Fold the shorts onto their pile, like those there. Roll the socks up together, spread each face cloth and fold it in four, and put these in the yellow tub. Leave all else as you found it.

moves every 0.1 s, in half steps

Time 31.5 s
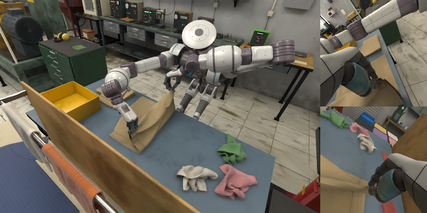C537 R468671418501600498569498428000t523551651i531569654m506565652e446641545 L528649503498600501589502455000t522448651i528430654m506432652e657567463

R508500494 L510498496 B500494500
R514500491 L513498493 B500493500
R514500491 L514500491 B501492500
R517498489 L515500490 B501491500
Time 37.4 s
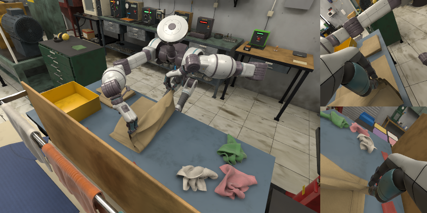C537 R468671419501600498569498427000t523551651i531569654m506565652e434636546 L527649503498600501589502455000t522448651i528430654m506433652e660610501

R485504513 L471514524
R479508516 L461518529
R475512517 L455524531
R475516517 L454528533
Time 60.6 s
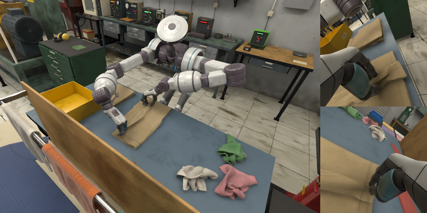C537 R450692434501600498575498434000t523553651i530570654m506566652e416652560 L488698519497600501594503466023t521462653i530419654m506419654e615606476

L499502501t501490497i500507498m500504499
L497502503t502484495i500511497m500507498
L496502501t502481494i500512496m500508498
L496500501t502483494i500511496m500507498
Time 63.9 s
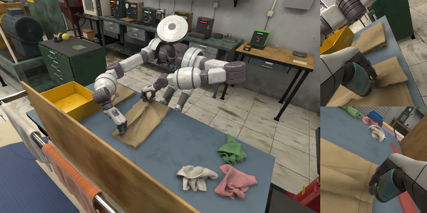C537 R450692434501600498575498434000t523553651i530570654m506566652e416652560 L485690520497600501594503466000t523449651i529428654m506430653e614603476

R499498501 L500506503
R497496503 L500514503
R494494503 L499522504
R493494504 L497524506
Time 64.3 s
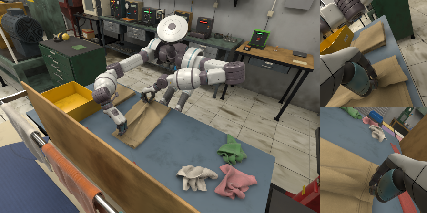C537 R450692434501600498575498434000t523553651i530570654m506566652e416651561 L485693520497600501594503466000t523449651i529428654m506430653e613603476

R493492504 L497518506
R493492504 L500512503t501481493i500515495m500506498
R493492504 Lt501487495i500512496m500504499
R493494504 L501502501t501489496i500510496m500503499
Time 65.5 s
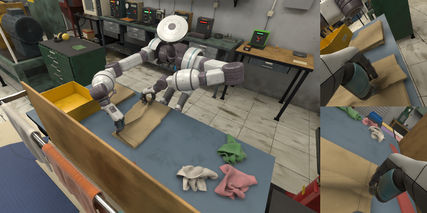C537 R446688437501600498575498434000t523553651i530570654m506566652e413650563 L485695521497600501594503466019t521462653i530423654m506422654e612604476

R485490510e487490510 L497468486t500504500i500496500m500496500
R483490511 L498456479t500502500i500498500m500499500
R483490511 L501452473t500504500i500495500m500496500
R487490507 L505458466500498497500t500501500i500498500m500498500
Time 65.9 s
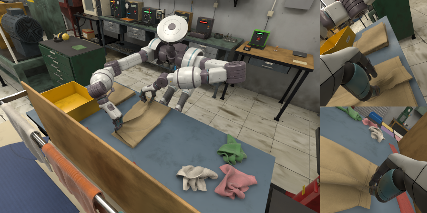C537 R442686439501600498575498433000t523553651i530570654m506566652e410649565 L485688517497600501594503466026t521465653i530419654m506419654e615602477

R489492506 L512462456500496497500t500504500i500496500m500495500
R490494504 L519464449500494497500t500502500i500499500m500499500
R493496504 L524468447500494497500t500504500i500497500m500497500
R497496503 L522474452500496497500
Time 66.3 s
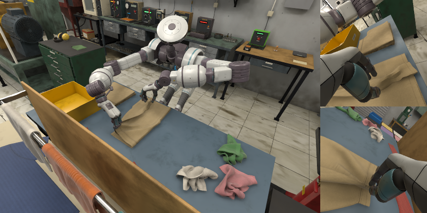C537 R441685440501600498575498434000t523553651i530570654m506566652e409648566 L488680507498600500595502470032t521468653i530416654m506416654e622602480

R496498501 L518482462500496497500
L513488473
L506494486499498499500
L503498494
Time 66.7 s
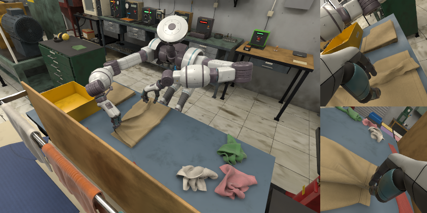C537 R440685441501600498575498434000t523553651i530570654m506566652e409648566 L491677502499600501596501471036t521470653i530414655m506414654e626603481

hold
hold
hold
L503506520503504506500t501501500i500499500m500499500e511516500
L506512542504508513500i500498500e524530501
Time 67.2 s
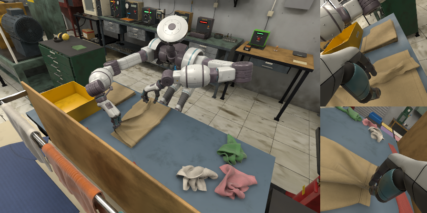C537 R440685441501600498575498434000t523553651i530570654m506566652e409648566 L491677501500600500596500471036t521470653i530414655m506414654e627604481

L512520568509512523500t500502500i500498500m500498500e540546505
L513522581510514527500e545550508
L516528586512514528500t500503500i500497500m500497500e544558510
L513530583512514528500t500502500i500499500m500498500
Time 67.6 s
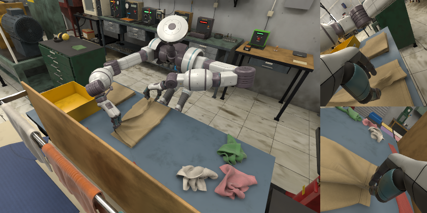C537 R440685441501600498575498434000t523553651i530570654m506566652e409648566 L493682518483598507591519463041t521472653i530411655m506411654e635613482

L511530572512512525500t500504500i500497500m500496500
L506530559509510520500t500502500i500499500m500499500
L502532541506506511500t500503500i500497500m500497500
L497532525504504507500
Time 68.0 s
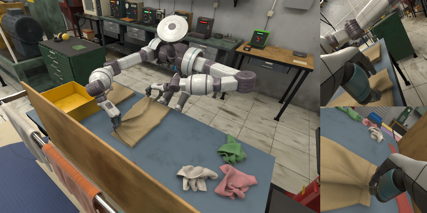C537 R440685441501600498575498434000t523553651i530570654m506566652e409648566 L494688530470595514585533458047t521475653i530409655m506408655e638621483

L496534513
R500500500 L497534509
L497528506
L496520504
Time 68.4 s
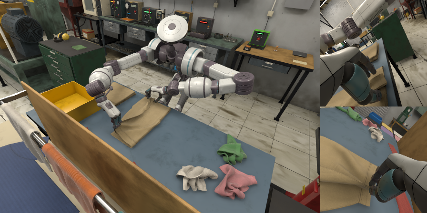C537 R440685441501600498575498434000t523553651i530570654m506566652e409648566 L493694532469594515584535458050t521477653i530407655m506407655e636623481

L492510506
L489504509
L486502511
L485502513t501501500
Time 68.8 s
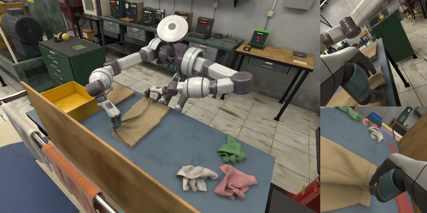C537 R440685441501600498575498434000t523553651i530570654m506566652e409648566 L491695534469594515584534458050t521477653i530407655m506407655e632621479

L485502513
L483500511
L483498511t501501501
L485496510
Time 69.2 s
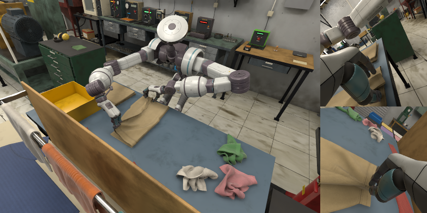C537 R440685441501600498575498434000t523553651i530570654m506566652e409648566 L488695536469594515584534458051t521478653i530407655m506407655e627618477

L486494511
L486492511t502499500
L486492511
L486492509t500499500
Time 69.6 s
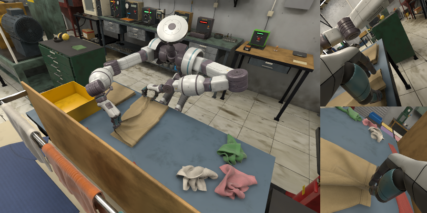C537 R440685441501600498575498434000t523553651i530570654m506566652e409648566 L485694538469594515584534458051t522478654i530407655m506407655e622615476

L487490507e484500496
L487490507
L490490507
L490490507
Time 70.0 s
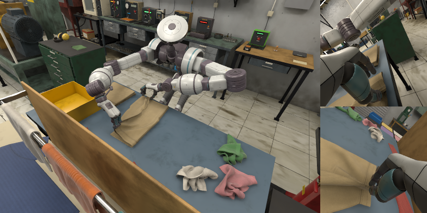C537 R440685441501600498575498434000t523553651i530570654m506566652e409648566 L483692540469594515584534458050t522477654i530407655m506406655e619614475

L494492506
L496496504
hold
hold
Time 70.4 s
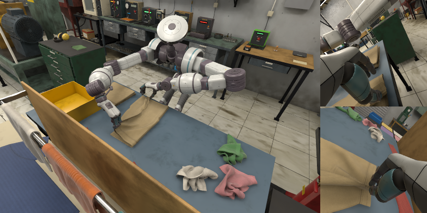C537 R440685441501600498575498434000t523553651i530570654m506566652e409648566 L482691541469594515584534458050t522477654i530407655m506406655e618614475

hold
hold
hold
L503500497499496493500t500499500i500501500m500501500
L504498493494492486500t500497500i500502500m500502500
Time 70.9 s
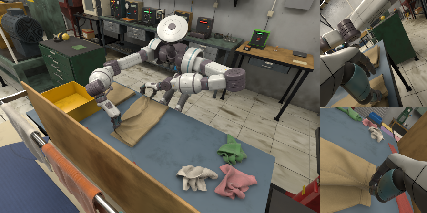C537 R440685441501600498575498434000t523553651i530570654m506566652e409648566 L482691541470594515585533459050t522477654i530407655m506407655e618613475

L506498489490490479500t500497499i500501500m500501500
L507498484488488475500t500491498i500505499m500502499
L507500482490486473500t500497500i500503500m500503500
L507502482490484473500t500497500i500504500m500505500
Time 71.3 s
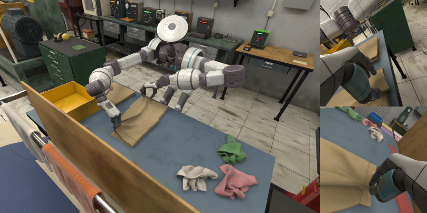C537 R440685441501600498575498434000t523553651i530570654m506566652e409648566 L484691538483598508591519463041t522471652i530411654m506409654e613607475

L506504486490486476500t499498501i500503501
L504504490491490480500t500497500i500504500m500505500
L503504494494494486500t500497500i500505500m500505500e477486497
L501506496497496492500i500502500m499500500
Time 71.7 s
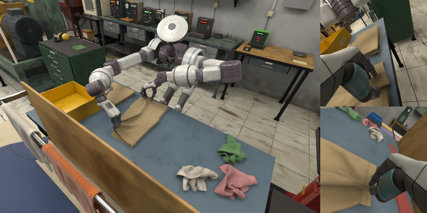C537 R440685441501600498575498434000t523553651i530570654m506566652e409648566 L486692535498600501596502471032t522468653i530416655m506416654e607601475

L503510497t500491498i500506498m500501499
L501512499t500499500i500501500m500502500
L501516501t500497500i500503500
L499518501t500503501i500498501m500500501
